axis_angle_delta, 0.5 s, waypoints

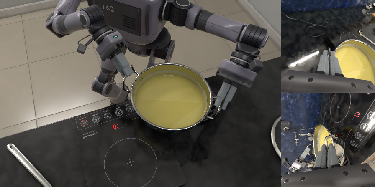R 485 223 225, 38 78 -50, 4 -55 -83, 7. L 469 524 223, 76 -7 -65, 7 -98 19, 7. Camera 936 485 868, -51 -24 -83, -43 90 0

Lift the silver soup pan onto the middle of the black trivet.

right position: -8.0 5.6 -1.2; rotation: 0.10 -0.01 1.00 7.6; gripper: 0.0
left position: -11.7 5.0 -1.1; rotation: -0.02 -0.04 1.00 7.5; gripper: 0.0
